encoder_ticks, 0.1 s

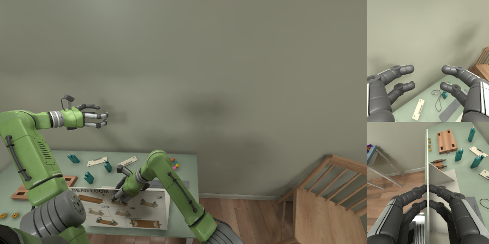R joints -44 -7 56 66 72 -106 92, 342 275 254, -16 71 -69, 97 -1 -24, 0, tips 19 -6 146, 18 7 146, -18 7 146, -18 -7 146. L joints 44 3 87 32 103 -115 71, 598 379 470, 74 -54 -41, -59 -81 0, 49, tips 19 32 132, 18 -33 132, -18 -33 132, -18 32 132. Torso joints 813. Base. Camera 117 5 849, 76 2 -65, 3 -100 0
1544,1965,2690,2802,2865,845,3091,0,19,-6,146,18,7,146,-18,7,146,-18,-7,146,2544,2080,3034,2411,3215,736,2857,49,19,32,132,18,-33,132,-18,-33,132,-18,32,132,813,0,0,2048

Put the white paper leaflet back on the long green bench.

1575,2013,2670,2741,2912,834,3085,1,19,4,141,18,-6,140,-18,-6,140,-18,5,141,2543,2079,3034,2412,3215,736,2857,49,19,32,132,18,-33,132,-18,-33,132,-18,33,132,813,0,0,2048
